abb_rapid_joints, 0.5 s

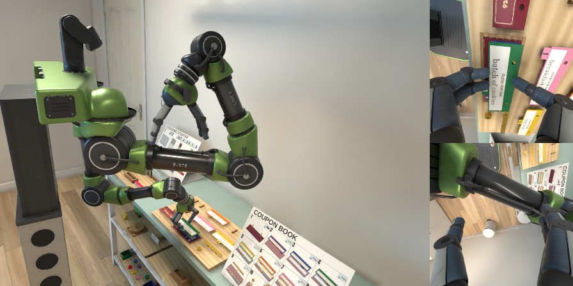R joints 29 78 129 20 115 -14, 233 -344 1450, 0 0 -100, 100 0 0, 126, tips 0 -75 146, 12 74 147, -12 74 147. L joints -36 -4 110 -28 -76 -136, 440 25 851, 1 0 -100, 99 15 1, 34, tips 0 26 129, 12 -26 130, -12 -26 131. Torso joints 651. Base. Camera -65 -999 1707, 50 79 -35, 86 -51 6
T_ROB_R: MoveAbsJ [28.8,78.0,129.3,20.0,114.9,-14.0], vmax, fine, tool0;
T_ROB_R: g_MoveTo 126.1;
T_ROB_R: Set_thumb [0.0,-74.8,145.6];
T_ROB_R: Set_index [11.5,73.6,146.7];
T_ROB_R: Set_middle [-11.5,73.6,146.7];
T_ROB_L: MoveAbsJ [-35.9,-3.8,109.8,-28.3,-76.2,-135.7], vmax, fine, tool0;
T_ROB_L: g_MoveTo 34.2;
T_ROB_L: Set_thumb [0.0,25.6,129.3];
T_ROB_L: Set_index [11.5,-25.7,130.5];
T_ROB_L: Set_middle [-11.5,-25.6,130.6];
Set_torso [650.7];
Set_base [0.0,0.0,0.0];

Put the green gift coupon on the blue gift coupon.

T_ROB_L: MoveAbsJ [-35.9,-4.0,108.9,-28.5,-75.2,-135.2], vmax, fine, tool0;
T_ROB_L: g_MoveTo 18.1;
T_ROB_L: Set_thumb [0.0,21.5,127.9];
T_ROB_L: Set_index [11.5,-22.5,129.4];
T_ROB_L: Set_middle [-11.5,-23.6,129.9];
Set_base [0.0,-0.1,0.0];
